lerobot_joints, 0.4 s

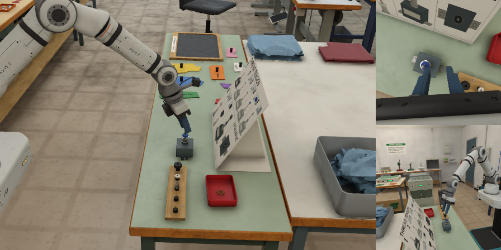R joints -24 41 91 -1 28 1, 673 274 130, 32 14 -94, 41 -91 1, 30. Torso joints 514. Base. Camera 682 -992 877, 0 86 -50, 100 2 3
{"j1.pos": -24.2, "j2.pos": 41.4, "j3.pos": 90.5, "j4.pos": -0.9, "j5.pos": 27.6, "j6.pos": 0.8, "grip.pos": 27, "t1.pos": 513.8, "forward.pos": 0.0, "left.pos": 0.0, "turn_left.pos": 0.0}

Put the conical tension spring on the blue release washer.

{"j1.pos": -15.6, "j2.pos": 39.1, "j3.pos": 101.0, "j4.pos": -0.4, "j5.pos": 19.4, "j6.pos": 0.3, "grip.pos": 27, "t1.pos": 513.7, "forward.pos": 0.0, "left.pos": 0.0, "turn_left.pos": 0.0}
